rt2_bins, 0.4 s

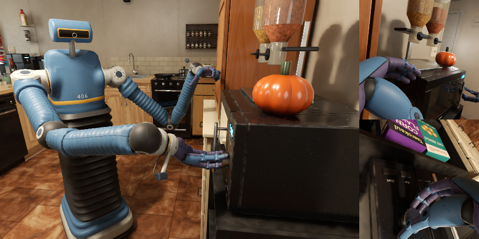R 1084 137 988, 71 71 0, -50 50 -70, 42, tips 16 11 144, 23 68 143, 6 68 143, -10 60 137. L 630 491 1141, 51 -75 -42, -85 -37 -37, 116, tips 15 27 139, 23 -111 142, 6 -111 142, -11 -111 137. Camera 1435 -300 1290, -74 59 -31, 62 78 0

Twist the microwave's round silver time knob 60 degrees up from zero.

0 110 110 128 128 128 128 115 127 119 126 128 139 127 128 139 127 128 142 128 128 128 128 128 128 128 0 128 128 128 128 128 128 128 128 128 128 128 128
